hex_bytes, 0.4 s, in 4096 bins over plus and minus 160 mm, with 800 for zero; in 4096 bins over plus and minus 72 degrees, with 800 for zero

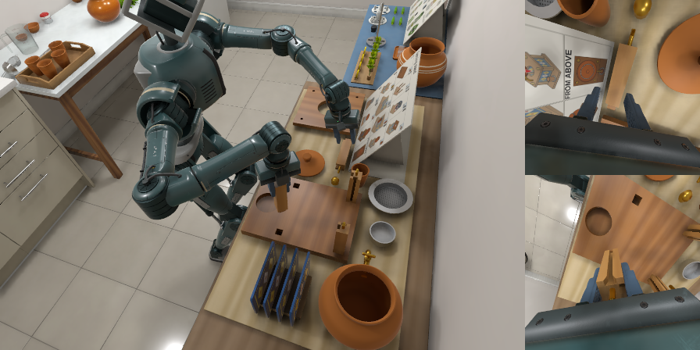R -22 754 553, 0 100 0, 95 0 31, 32. L 222 870 845, 22 97 -8, -91 23 34, 43. Base. Camera 955, -7 78 63, 100 9 0

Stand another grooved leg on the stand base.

6506F69887F67FBB8CFFF8008008008008008009C6800800800
